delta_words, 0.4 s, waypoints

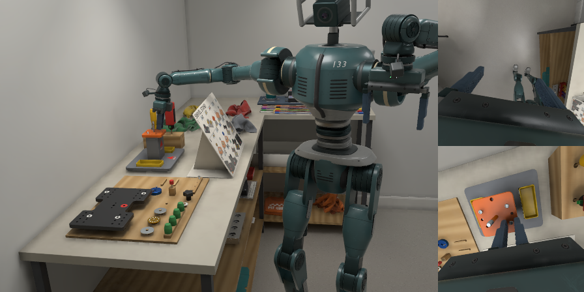R -285 512 1823, -17 99 0, 17 3 98, 15. L 394 281 963, 0 100 0, -81 0 58, 110. Base. Camera 673, -1 32 95, 100 4 0

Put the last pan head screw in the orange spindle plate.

R right 2 up 52 near 19 cw 1 tipleft 1 open 9 L right 0 B500500500
